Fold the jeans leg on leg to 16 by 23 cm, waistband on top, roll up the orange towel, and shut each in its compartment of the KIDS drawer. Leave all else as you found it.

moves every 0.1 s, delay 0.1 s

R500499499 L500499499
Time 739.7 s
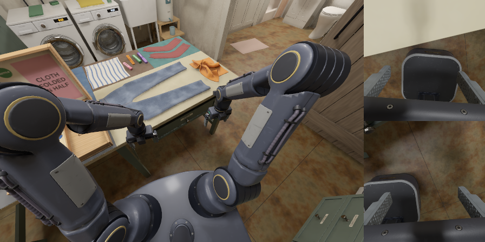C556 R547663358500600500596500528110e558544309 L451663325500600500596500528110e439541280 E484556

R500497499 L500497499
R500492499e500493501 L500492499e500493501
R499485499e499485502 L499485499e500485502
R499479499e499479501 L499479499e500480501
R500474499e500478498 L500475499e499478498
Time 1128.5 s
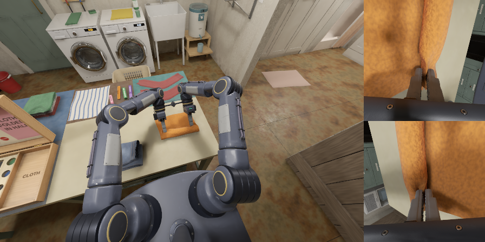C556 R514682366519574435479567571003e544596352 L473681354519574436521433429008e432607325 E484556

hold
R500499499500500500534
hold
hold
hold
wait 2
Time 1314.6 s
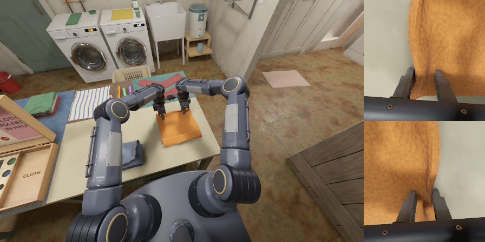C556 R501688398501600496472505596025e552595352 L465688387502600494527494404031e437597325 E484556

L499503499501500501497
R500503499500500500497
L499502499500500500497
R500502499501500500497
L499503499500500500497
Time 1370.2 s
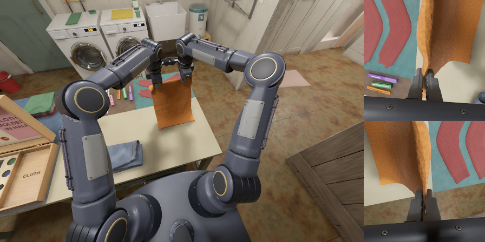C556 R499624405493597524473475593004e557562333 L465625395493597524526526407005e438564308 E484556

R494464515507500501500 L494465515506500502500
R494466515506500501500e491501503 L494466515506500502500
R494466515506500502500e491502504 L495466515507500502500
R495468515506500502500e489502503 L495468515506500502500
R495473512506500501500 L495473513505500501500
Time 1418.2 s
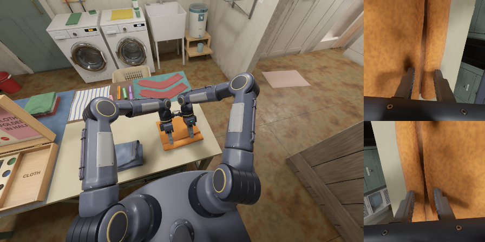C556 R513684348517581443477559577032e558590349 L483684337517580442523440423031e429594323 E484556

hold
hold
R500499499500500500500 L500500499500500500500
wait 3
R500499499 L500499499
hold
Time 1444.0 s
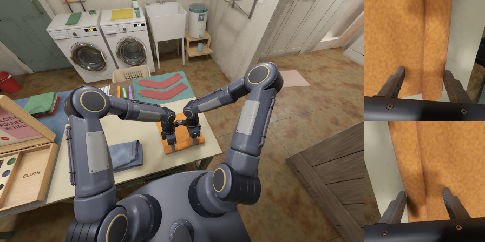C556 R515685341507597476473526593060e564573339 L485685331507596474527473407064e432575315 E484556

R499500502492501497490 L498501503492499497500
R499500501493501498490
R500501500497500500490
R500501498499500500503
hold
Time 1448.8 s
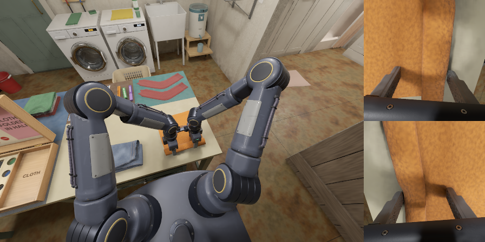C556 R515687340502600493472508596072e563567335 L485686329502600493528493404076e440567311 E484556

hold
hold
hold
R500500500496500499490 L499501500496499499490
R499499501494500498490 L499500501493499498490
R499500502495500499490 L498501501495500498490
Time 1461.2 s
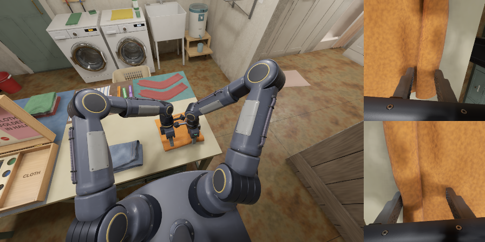C556 R514687346503599490472510596070e562570337 L484682335510592463526462411034e429580317 E484556

hold
L500499499500500500500
hold
L499500499501500500540
L499498499506500501540
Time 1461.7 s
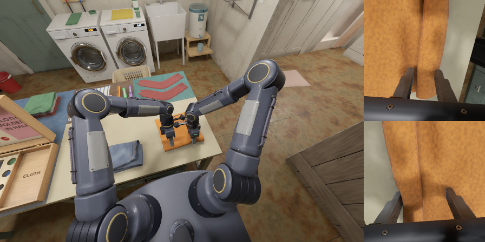C556 R514687346503599490472510596070e562570337 L484682335510593463526462411034e429580317 E484556

L500497498511500503540
L501496498514500504540
L500496498514500504540e508479488
L499495498514500504540e510480488
L500496498513500504529
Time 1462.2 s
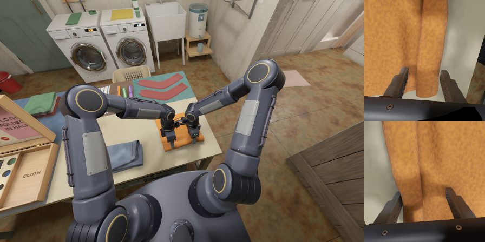C556 R514687346503599490472510596070e562570337 L484681334505598481527481406059e432571312 E484556

L500497498508500502500
hold
hold
hold
hold
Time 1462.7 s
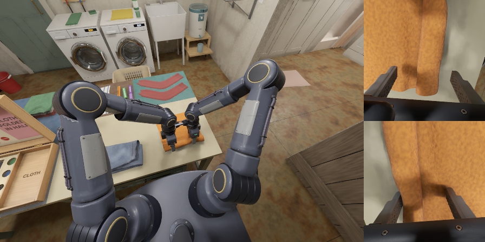C556 R514687346503599490472510596070e563570337 L484680334502600494528493404088e435565309 E484556

hold
L500502500501500501495
L500505501502500501500
L500508502503500501500
L499511502503500501500
L499512501503499501500
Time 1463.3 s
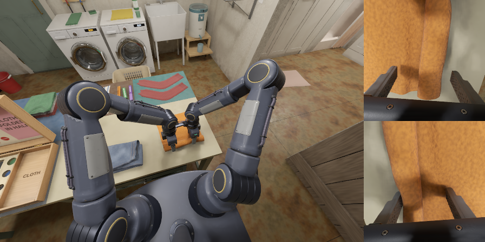C556 R514687346503599490472510596070e562570337 L484682335501600496528496404084e437566310 E484556

L499512500
L499509500502500500500
L500506500
L500503499
hold
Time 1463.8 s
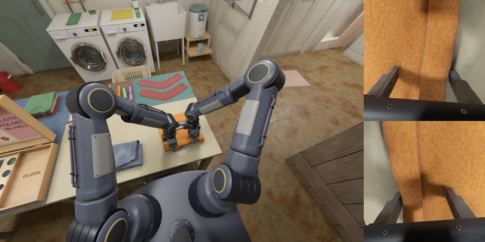C556 R514687346503599490472510596070e562570337 L484688336500600500528500404083e441568311 E484556

hold
L499500500498500500493
L498500500497500499500
L498500500
hold
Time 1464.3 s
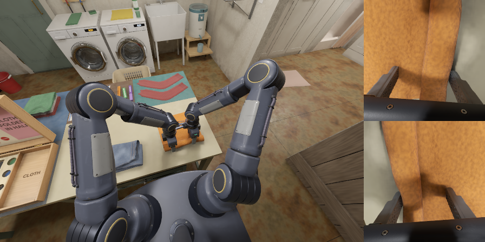C556 R514687346503599490472510596070e562570338 L483687336501600498528498404083e440568312 E484556

L499501499499500500500
hold
hold
hold
L499499500495500499492
L499498501492500498500
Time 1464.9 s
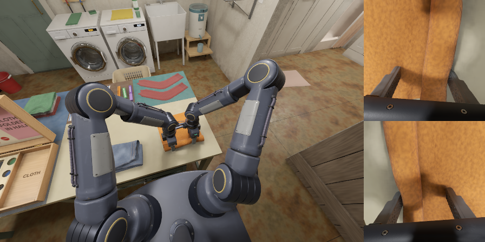C556 R514687346503599490472510596070e562570338 L483687336501600497528497404070e439569312 E484556

L499499501494500498500
hold
L499500499499500499500
hold
L500501499499500500503
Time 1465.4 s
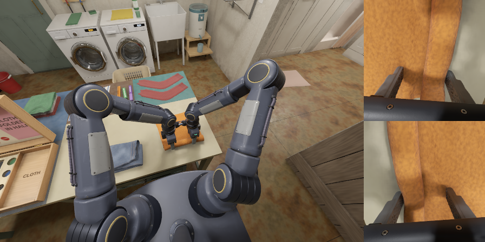C556 R514687346503599490472510596070e562570338 L483687337503599490528490404068e435572314 E484556

hold
hold
R500500500495500498492 L499499500495500498496
R499498501490499496500 L498498501491500497500
R499499501 L498499501493500497500
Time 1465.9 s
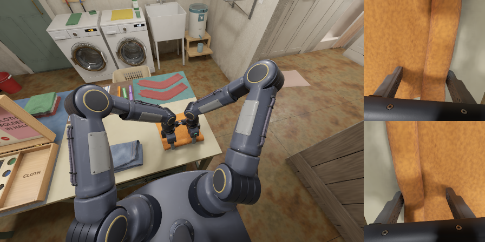C556 R513686346504599486472515595070e562571338 L483686338504599486528485405070e435573314 E484556

R499501499497500499500
hold
R500501498
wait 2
R500500499494500499495 L500500500494500499493
R500499501491500498500 L499499501490500498500
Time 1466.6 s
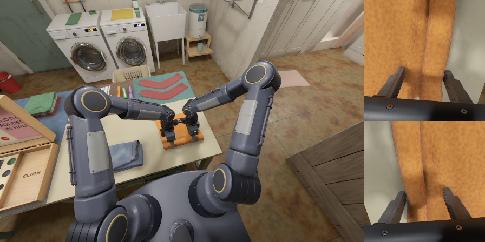C556 R513686347506598482472519594062e562573339 L483686338506598482527481406064e432575315 E484556

R499500501493500498500 L499499501493500498500
hold
R500501497
R500501497499500500500
hold
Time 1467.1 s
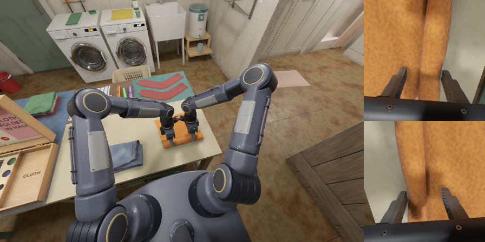C556 R513685347508596474473527592057e562575341 L483685338507596474527473408057e430579317 E484556

hold
R500501500496500499490 L499501501495500498492
R500501501493500498490 L499500502492501497500
R500501501494500498490 L499501502494501498500
L499502500497500499500
hold
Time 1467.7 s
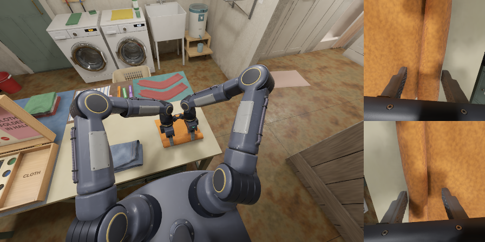C556 R513685348509594468473533590056e561578343 L482685339509594467526466410056e429582318 E484556

R500501498499500500503
hold
hold
R500501501496500499492 L499502500496500499491
R499501503492501498490 L498501502492500499490
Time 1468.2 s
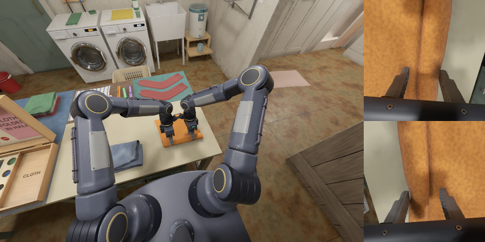C556 R513685348510594467473535590049e561578343 L482685340510594466526465410042e429582319 E484556

R499501502494501498490 L498500502494500499503
R499502500497500499490
hold
R500501498499500500503
hold
hold
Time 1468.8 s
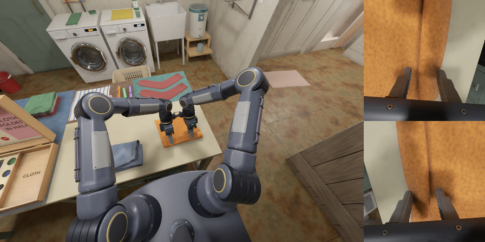C556 R513685349511591460475541588039e560581345 L482685341511591460525459412042e429586320 E484556

R499501500497499498495 L499502500496500499491
R499501502494499497500 L499502502493499497500
R499502502
R500502500498500500500 L500502499498500499500
R500501498 L500501498499500500504
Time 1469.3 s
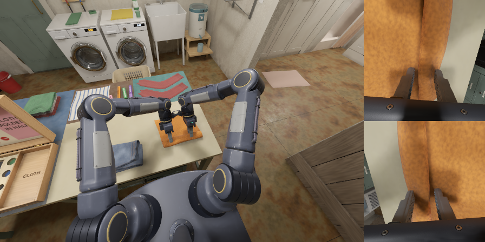C556 R512685350514588455475547585033e558584346 L482685341514588455525453415033e428589321 E484556

hold
hold
hold
hold
R500497499502500501500
R500493499505500501500e507492495
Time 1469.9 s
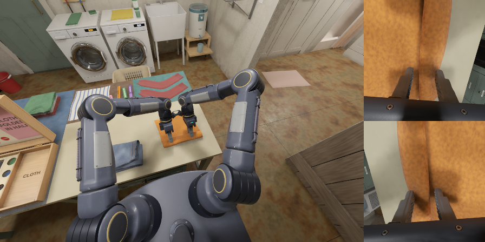C556 R512685350513588455475547585033e558584347 L482684341513588454525452416036e429589321 E484556

R499491499507500502500
R499490500506500502500
R500493500504500501500
hold
hold
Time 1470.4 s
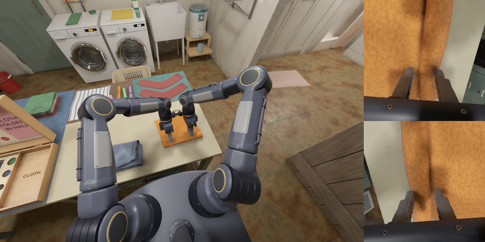C556 R512681351511592464474538589034e561579343 L482685341513588454525452416036e429590321 E484556

hold
R499498499506501502540
R499497499512501504540
R500496499514500504540
R500497500514500504540
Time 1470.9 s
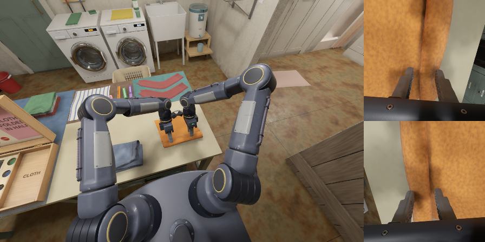C556 R512681350508596472474529592034e562575341 L482685341513588454525452416036e429590321 E484556

R499497500514500504540
R499496500513500504540
R499497499508500503531
R500499499503500501500
hold
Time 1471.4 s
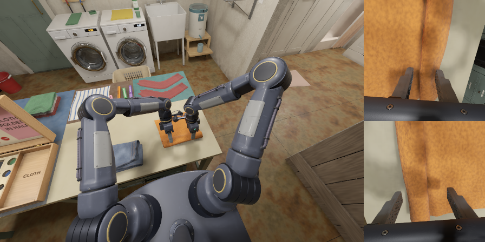C556 R512679351501600494473506596076e564566334 L482685341513588454525452416036e429590321 E484556

hold
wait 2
R499501499500500500493
R499503500501500500500
R500506500
R500509500502500500500
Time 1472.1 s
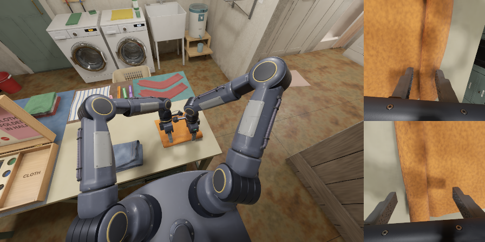C556 R512680351501600495472505596092e563566334 L482685341513588454525452416036e429590321 E484556

R499510500
R499509500502500501500
R500509500
R500509499
R500507499
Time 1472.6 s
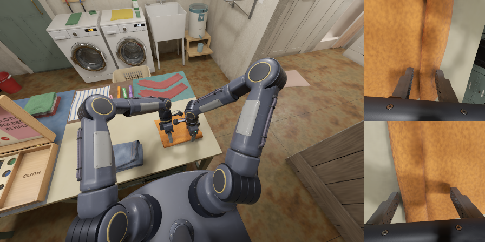C556 R512685351500600497472503596085e562568337 L482685341513588454525452416036e429590321 E484556

R500505499
hold
hold
hold
R499500501498500499493
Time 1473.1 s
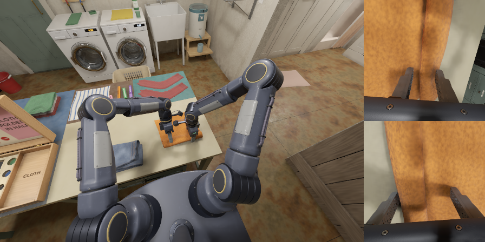C556 R512687351500600498472502596085e561570338 L482685341513588454525452416036e429590321 E484556

R499500503496499498500
R499500502
R499500500499500499490
R500501499
R500501498499500500503
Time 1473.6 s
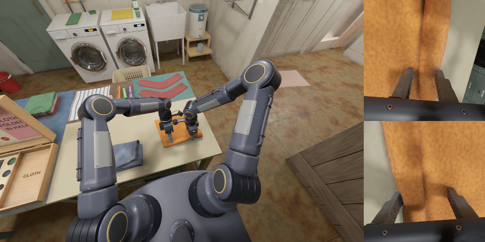C556 R511687353502600495472506596075e561571339 L482685341513588454525452416036e429590321 E484556

hold
hold
L499498500503501500500
L499494500506501501500
L499491500507500502500
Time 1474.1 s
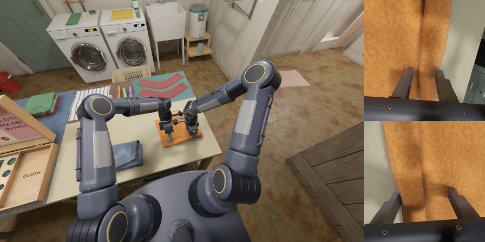C556 R511687352502600495472506596078e561571339 L482684342513589457524455414036e428589321 E484556

L500490500507500502500
L500493499
hold
hold
L500498499506500502540
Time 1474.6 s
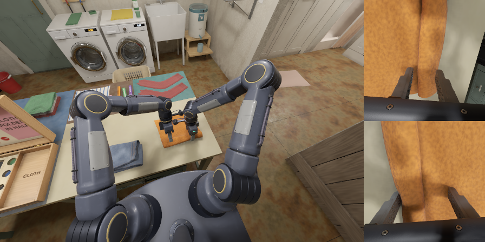C556 R511687352502600494472506596078e561571339 L482681342511592463525462411037e428583318 E484556

L500497499512500503540
L500496498514500504540
L499496499514500504540
L500495499515499504540
L500495498514499504530
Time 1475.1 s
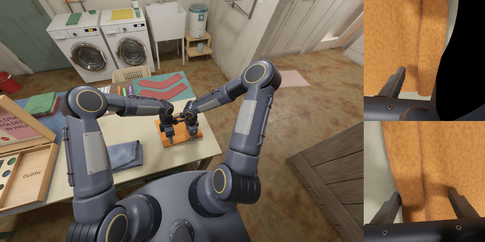C556 R511687352502600494472506596078e561571339 L482680342505599484527484405069e431573314 E484556

L500497498508500502500
hold
hold
hold
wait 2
L500502500500500501495
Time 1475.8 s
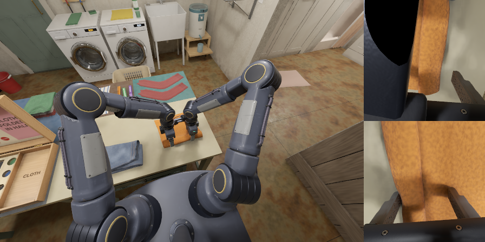C556 R511687352502600495472506596078e561571339 L482679341502600494528494404092e434567310 E484556

L499504500501500501500
L499507500502500501500
L499508501502500501500
L500510501502500501500
L499510500502500501500
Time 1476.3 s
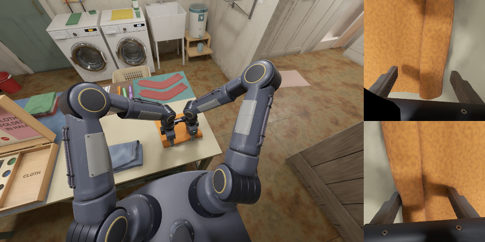C556 R511687352502600495472506596078e561571339 L482682342501600496528496404087e436568311 E484556

L499510499
L500509499501500500500
L500508500
L499506499
hold
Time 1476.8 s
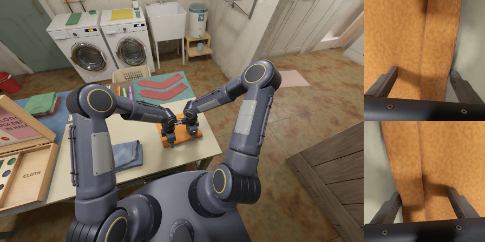C556 R511687352502600495472506596078e561571339 L481687342500600498528498404087e438571313 E484556

hold
L499500501498500499491
L499499503496500498500
L498499502
hold
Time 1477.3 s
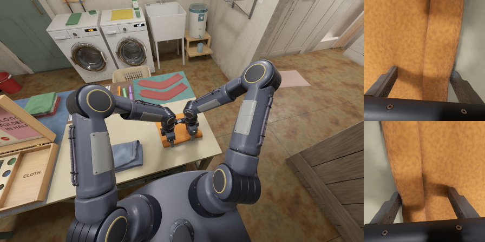C556 R511687352502600495472506596078e561571339 L481687344501600496528495404085e437572314 E484556

hold
hold
hold
R500499501494500498490 L499499500493500499490
R500497503490501497490 L499497502488500497490
R500498503492501498490 L499498502491500497503
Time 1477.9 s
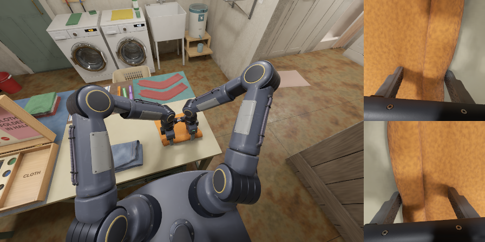C556 R511687353503599490472511595077e561572340 L481687344502599489528489405068e435574315 E484556

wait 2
L500501498
R500501498
hold
R500501498500500499503
hold
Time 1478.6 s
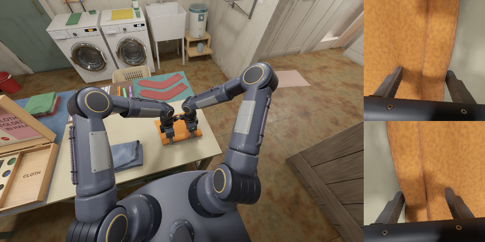C556 R511686354504599485473515595068e561574341 L481686344504599485527484405071e433577316 E484556

hold
hold
R500499500493499499494 L500500500494500498490
R500498501488499498500 L499499501490499496490
R499499501491500498492 L499499501492499497490
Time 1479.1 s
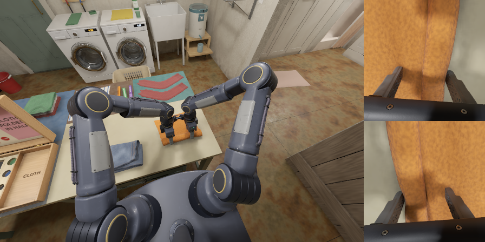C556 R511686354505598483473518594068e561575342 L481686345505598482527482406071e432578317 E484556

R500500499496500499490 L499501499496500499497
R500500498499500500503
hold
hold
hold
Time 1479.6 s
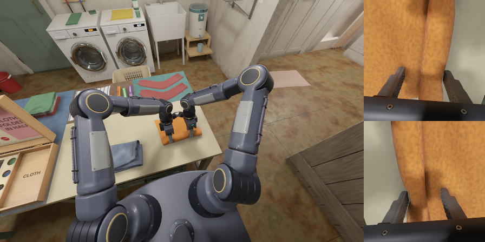C556 R511685354507597475473526593053e561578343 L481685345507597476527475407063e430580318 E484556

hold
hold
R500501499
R499501500497500499490 L499501500497500499490
R498501503493500497490 L499501502493500498490
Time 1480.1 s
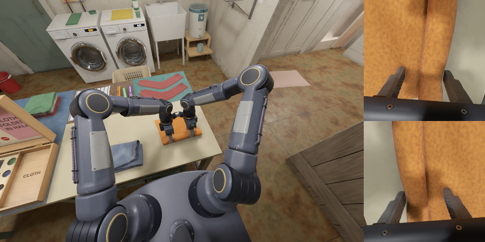C556 R511685354507596475473526593063e561578343 L481685345507597475527474407063e430581318 E484556

R498501503492500497490 L498501502493500498490
R499502502
L500502499498501499500
L500501498499501499503
hold
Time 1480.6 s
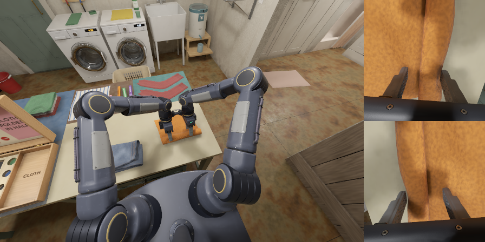C556 R511685356509594468474534590053e559581345 L480685347509595469526467409053e430584319 E484556

R501501498499500500503 L500502498499500500500
hold
hold
R500502499
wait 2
R500502501496500498490 L499501501496499498490
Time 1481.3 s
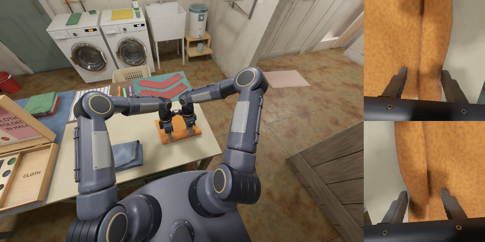C556 R511685356509594467474534590055e559581345 L480685347509594468526467409056e430584320 E484556

R500501503493500497490 L499501503492499497490
R500502502495500498490 L499501502493500498490
R500503500498500499500
R501501498 L500502498
R501501498499500500503 L500502498500500500503
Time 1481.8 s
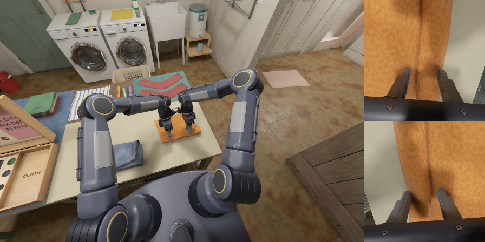C556 R510685357512592462474540588044e557584346 L480685348511592461526460412045e430588321 E484556

hold
hold
hold
hold
hold
R500502500495500498490 L499502500494500498490
